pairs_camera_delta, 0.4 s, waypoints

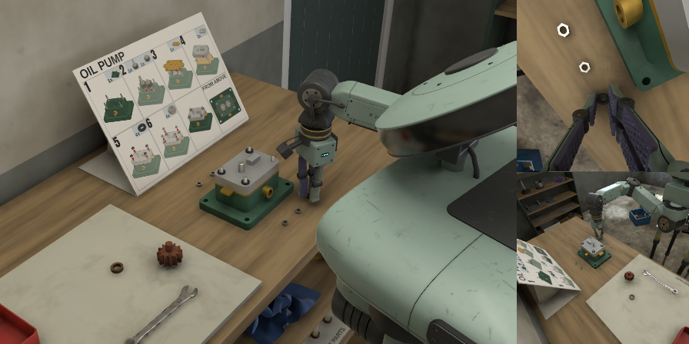R 116 42 1375, -1 82 57, -43 -52 74, 16. Base. Camera 848, 1 -82 -57

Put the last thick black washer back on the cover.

position x=-8 y=-76 z=-49 rotation rx=+0.0 ry=+10.5 rz=+7.4 grip=-16 | base forward=+0 left=+0 turn_left=+0.0
